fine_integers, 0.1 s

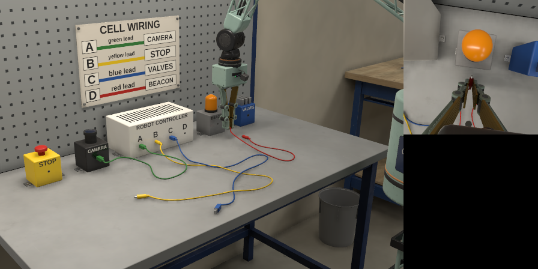R 243 -727 63, 0 0 -100, -100 0 0, 11. Base. Camera 1589 652 711, -62 -71 -34, -75 66 0
24268,-72720,6282,22180,-22229,71,1132,0,0,0

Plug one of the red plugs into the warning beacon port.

24407,-73514,6282,22177,-22227,69,5,-1,2,1
